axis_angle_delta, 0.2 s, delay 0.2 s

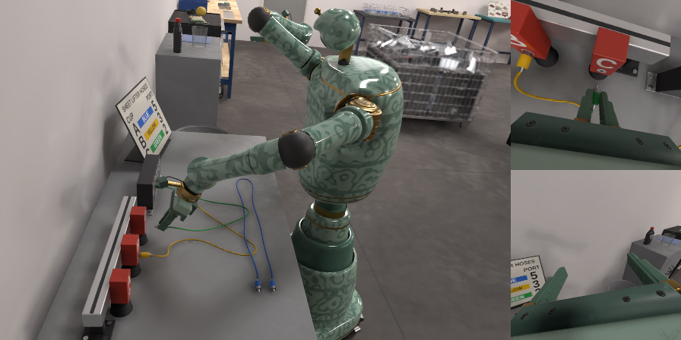R 286 -584 460, 83 -53 -16, -49 -84 25, 110. L 617 328 67, 52 1 -85, 1 -100 0, 14. Base. Camera 514 1323 813, -13 -87 -48, -99 9 10

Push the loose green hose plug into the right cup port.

right position: 0.0 0.0 0.0
left position: 1.9 0.0 0.4; rotation: 0.31 0.34 -0.89 1.1; gripper: 0.0
base: 0.0 0.0 0.0
